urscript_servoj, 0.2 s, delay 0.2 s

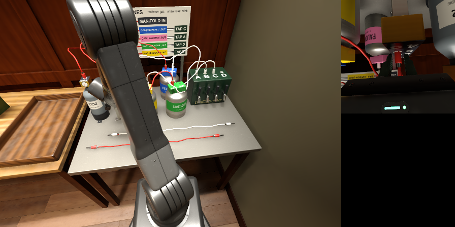R joints -32 35 105 -120 25 138, 603 280 221, 83 8 -55, -10 100 0, 26. Torso joints 403. Base. Head -2 45. Camera -88 -2 697, 71 -3 -71, -4 -100 0
servoj([-0.5575, 0.6045, 1.8355, -2.1010, 0.4446, 2.4124])
rq_move(194)
set_torso([0.403])
set_base([0.000, 0.000, 0.0000])
set_head([-0.0431, 0.7856])

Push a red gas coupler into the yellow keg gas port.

servoj([-0.5881, 0.5354, 1.8992, -2.0486, 0.4593, 2.3804])
set_base([0.000, 0.000, 0.0004])
